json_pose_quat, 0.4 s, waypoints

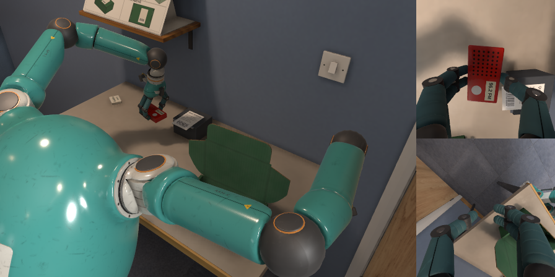R 316 -550 192, 1 0 -100, -71 71 -1, 28, tips 0 -23 146, 12 22 147, -12 22 146. L 551 167 131, 4 17 -98, 98 -21 1, 50, tips 0 31 145, 12 -35 147, -12 -36 146. Base. Camera -317 -591 871, 68 40 -61, 52 -85 2
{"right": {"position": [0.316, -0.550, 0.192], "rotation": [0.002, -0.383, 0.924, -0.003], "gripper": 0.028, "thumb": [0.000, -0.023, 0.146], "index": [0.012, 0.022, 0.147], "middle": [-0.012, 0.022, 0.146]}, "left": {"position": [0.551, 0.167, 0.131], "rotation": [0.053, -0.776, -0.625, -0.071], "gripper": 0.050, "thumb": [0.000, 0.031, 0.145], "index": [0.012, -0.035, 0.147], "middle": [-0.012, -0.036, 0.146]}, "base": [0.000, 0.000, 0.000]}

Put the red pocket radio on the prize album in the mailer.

{"right": {"middle": [-0.012, 0.022, 0.147]}, "left": {"position": [0.437, 0.066, 0.126], "rotation": [0.041, -0.876, -0.475, -0.075], "gripper": 0.035, "thumb": [0.000, 0.006, 0.136], "index": [0.012, -0.005, 0.139], "middle": [-0.012, -0.021, 0.143]}}
